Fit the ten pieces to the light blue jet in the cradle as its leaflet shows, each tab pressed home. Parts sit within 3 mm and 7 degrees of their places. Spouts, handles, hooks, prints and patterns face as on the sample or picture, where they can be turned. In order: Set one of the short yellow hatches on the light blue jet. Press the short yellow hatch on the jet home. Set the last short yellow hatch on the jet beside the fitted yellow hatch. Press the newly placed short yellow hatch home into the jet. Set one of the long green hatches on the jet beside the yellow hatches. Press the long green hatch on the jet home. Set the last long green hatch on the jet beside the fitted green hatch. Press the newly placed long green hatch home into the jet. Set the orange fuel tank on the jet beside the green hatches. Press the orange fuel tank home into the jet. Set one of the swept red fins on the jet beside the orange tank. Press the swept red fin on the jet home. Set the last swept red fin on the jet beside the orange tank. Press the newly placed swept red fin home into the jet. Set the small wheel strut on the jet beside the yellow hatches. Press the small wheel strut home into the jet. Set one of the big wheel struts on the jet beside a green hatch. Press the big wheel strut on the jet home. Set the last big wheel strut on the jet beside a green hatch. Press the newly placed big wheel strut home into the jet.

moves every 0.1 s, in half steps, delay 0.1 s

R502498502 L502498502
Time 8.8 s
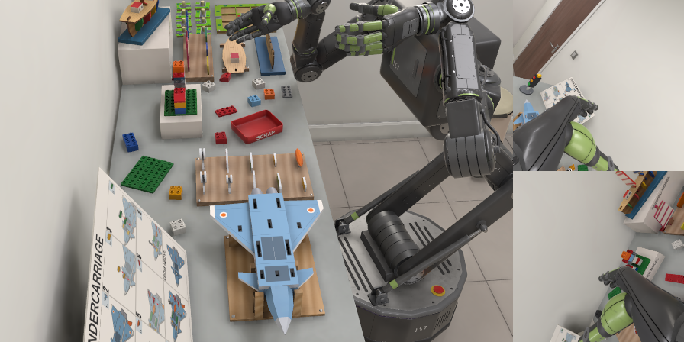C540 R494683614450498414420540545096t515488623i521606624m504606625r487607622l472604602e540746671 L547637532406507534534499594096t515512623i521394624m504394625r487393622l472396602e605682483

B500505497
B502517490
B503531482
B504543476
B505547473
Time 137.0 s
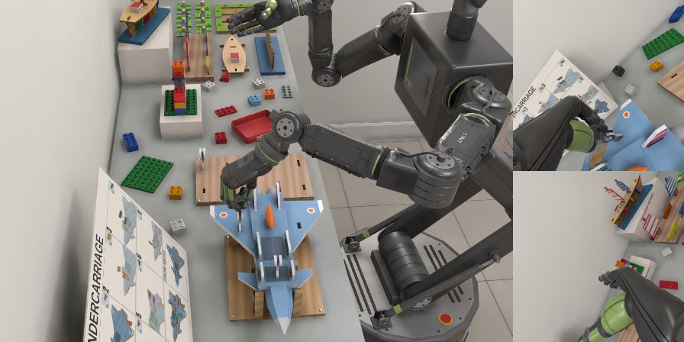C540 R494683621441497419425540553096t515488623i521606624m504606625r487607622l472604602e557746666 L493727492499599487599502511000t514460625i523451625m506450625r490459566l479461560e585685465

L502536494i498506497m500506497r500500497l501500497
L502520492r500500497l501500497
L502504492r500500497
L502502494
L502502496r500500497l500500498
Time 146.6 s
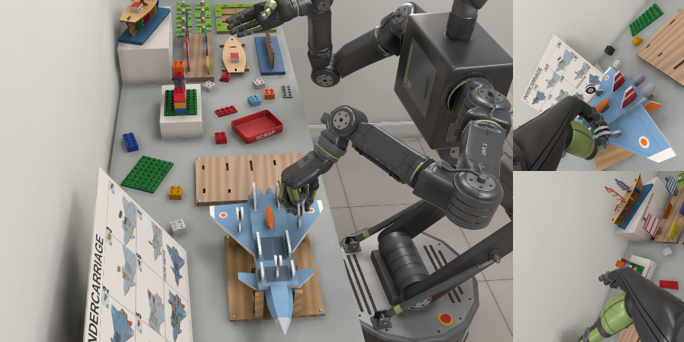C540 R493683621441498419425540554096t515488623i521606624m504606625r487607622l472604602e556746666 L526732494506597477598498518011t515468624i525443626m506442625r490457556l478458551e602689456

hold
L502500502t501495499i499504499m500502500
Lt500499500i500501500m500501500
Lt500502500i500498500m500498500
L502496500t500504500i500496500m500496500
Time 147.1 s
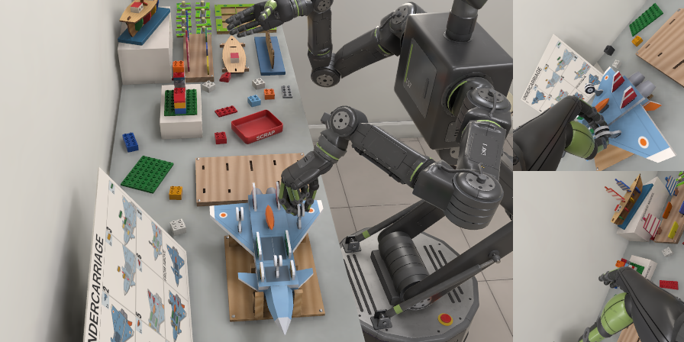C540 R493683621441498419425540554096t515488623i521606624m504606625r487607622l472604602e556746666 L526732494506597476598499518012t515469625i525443626m506441626r490457556l478458551e602689456

L502488500502500500500t500505499i500490499m500493499r500501502l500501501
L502478500506502502500t500503500i499492499m500495500r500503503l500500503
L502470498510506504500t500499500i499496499r500502506l500501504
L502466498512508504500r500501504
L502474500508506504500l501502505
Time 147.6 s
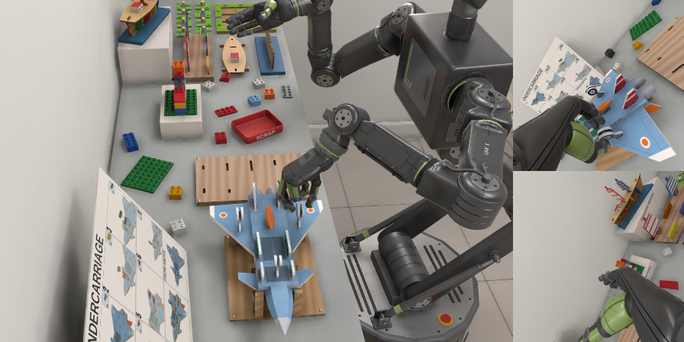C540 R493683621441498419425540554096t515488623i521606624m504606625r487607622l472604602e556746666 L526729494504598480599499516025t515474624i524434625m506435625r490460559l478459554e604688456

L502488500r500500502
hold
Lr500500502l500500502
Lr500500502
Lr500500502
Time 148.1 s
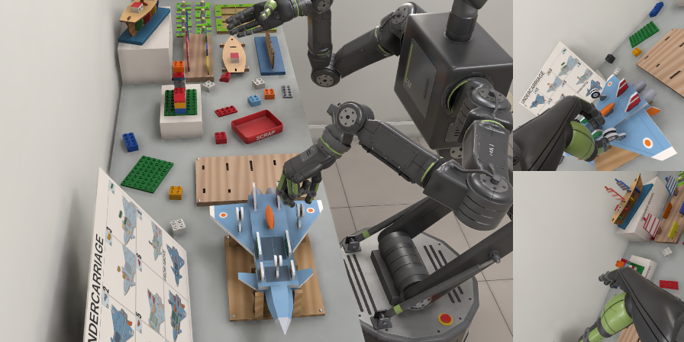C540 R493683621441498419425540554096t515488623i521606624m504606625r487607622l472604602e556746666 L526726494502599484599500514023t515472624i524434625m506434625r490460564l478461560e606688455

L504500502r500500502
hold
hold
hold
L504498500504502500500t500495500i500504500m500505500
L504498498508504502500
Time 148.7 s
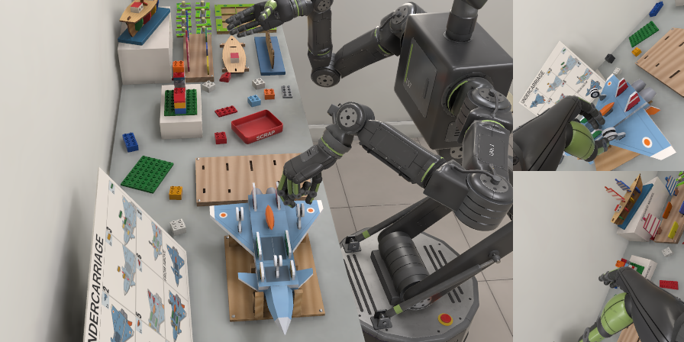C540 R493683621441498419425540554096t515488623i521606624m504606625r487607622l472604602e556746666 L527726494502599485599500513021t515471624i524435625m506436626r490460566l478461560e607688455

L504498498506504502500t500495500i500504500m500506500
Lt500496500i500504500m500506500
Lt500496500i500504500m500506500
Lt500496500i500504500m500506500
L502502502t500495500i500505500m500506500
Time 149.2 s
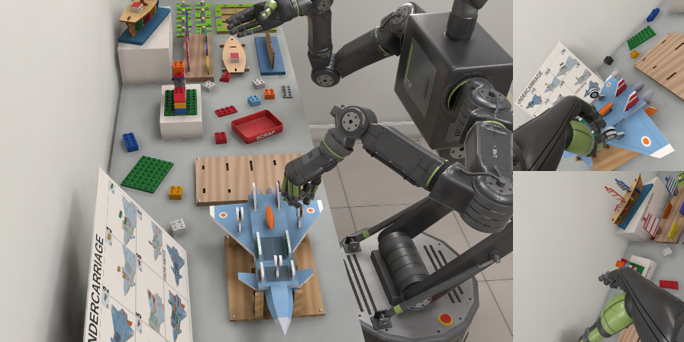C540 R493683621441498419425540554096t515488623i521606624m504606625r487607622l472604602e556746666 L527726494501599487599500511007t515464624i524441625m506444626r490460566l478461560e609688454

L502506502t500495500i500505500
L502512502t500495500i500505500
L502516502
L504520500t500495498i499502499m500504498l501500499
L504526500t501493497i499503498m500504498r500500498l501500498
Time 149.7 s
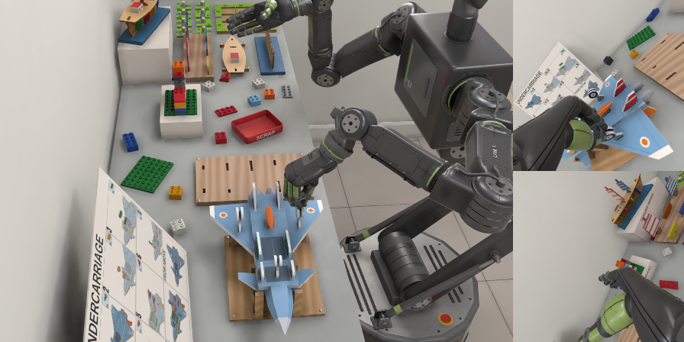C540 R494683621441498419425540553096t515488623i521606624m504606625r487607622l472604602e556746666 L527727495500599487599501511000t514459625i524446626m506449626r490460566l478461560e609689454

L502528498t502492497m500505498r500500497l501500497
Lt502491497i499505498
L500514496t502490497m499505498r500500497l500500497
L500504496t502489496i499506498m499505497r500500497
L500502498t502488496m499506497r500500497l500500498
